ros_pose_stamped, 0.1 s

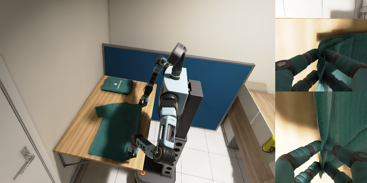R 267 -280 72, 18 0 -98, 98 -1 18, 0, tips 18 -5 132, 19 11 132, -19 10 133, -19 -7 133. L 268 298 72, 18 0 -98, 98 0 18, 0, tips 19 8 131, 19 -8 132, -19 -9 132, -19 7 132. Base. Camera 179 992 1259, 9 -78 -62, -98 -18 8
right_pose: {position: {x: 0.2672, y: -0.2799, z: 0.0717}, orientation: {x: 0.706, y: 0.702, z: 0.065, w: 0.066}}
right_gripper: {position: 0.0000}
right_thumb: {thumb_x: 0.0182, thumb_y: -0.0047, thumb_z: 0.1324}
right_index: {index_x: 0.0186, index_y: 0.0114, index_z: 0.1325}
right_middle: {middle_x: -0.0186, middle_y: 0.0098, middle_z: 0.1326}
right_ring: {ring_x: -0.0186, ring_y: -0.0070, ring_z: 0.1329}
left_pose: {position: {x: 0.2681, y: 0.2984, z: 0.0720}, orientation: {x: 0.704, y: 0.704, z: 0.065, w: 0.062}}
left_gripper: {position: 0.0000}
left_thumb: {thumb_x: 0.0186, thumb_y: 0.0079, thumb_z: 0.1308}
left_index: {index_x: 0.0186, index_y: -0.0083, index_z: 0.1321}
left_middle: {middle_x: -0.0186, middle_y: -0.0087, middle_z: 0.1323}
left_ring: {ring_x: -0.0186, ring_y: 0.0074, ring_z: 0.1322}
base: {forward: 0.0000, left: 0.0000, turn_left: 0.000}

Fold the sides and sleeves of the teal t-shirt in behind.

right_pose: {position: {x: 0.2517, y: -0.2801, z: 0.0534}, orientation: {x: 0.706, y: 0.702, z: 0.068, w: 0.068}}
right_thumb: {thumb_x: 0.0184, thumb_y: 0.0286, thumb_z: 0.1087}
right_index: {index_x: 0.0186, index_y: -0.0342, index_z: 0.0957}
right_middle: {middle_x: -0.0186, middle_y: -0.0348, middle_z: 0.0949}
right_ring: {ring_x: -0.0186, ring_y: 0.0376, ring_z: 0.0932}
left_pose: {position: {x: 0.2527, y: 0.2981, z: 0.0536}, orientation: {x: 0.704, y: 0.704, z: 0.070, w: 0.069}}
left_thumb: {thumb_x: 0.0185, thumb_y: -0.0218, thumb_z: 0.1110}
left_index: {index_x: 0.0186, index_y: 0.0358, index_z: 0.0950}
left_middle: {middle_x: -0.0186, middle_y: 0.0356, middle_z: 0.0945}
left_ring: {ring_x: -0.0186, ring_y: -0.0347, ring_z: 0.0953}
base: {forward: 0.0000, left: -0.0001, turn_left: 0.000}
